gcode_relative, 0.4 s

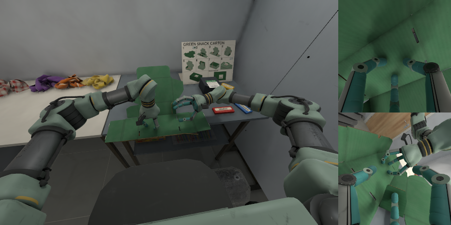R 507 -112 887, -14 97 -22, 84 23 49, 88, tips 0 -53 147, 46 26 146, -44 26 146. L 488 27 817, 0 0 -100, 0 100 0, 43, tips 0 30 146, 25 -14 146, -26 -15 146. Base. Head -8 46. Camera 104 -12 1303, 69 -10 -72, -14 -99 0

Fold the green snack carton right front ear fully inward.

T1 G91 G1 X-22.0 Y-54.2 Z-19.0 A0.0 B0.0 C-2.2 S89.8
T1 M100 (middle) -1.8 1.2 0.9
T2 G91 G1 X0.0 Y0.0 Z0.0 A0.0 B0.0 C0.0 S58.6
T2 M100 (index) 1.1 -0.1 0.1
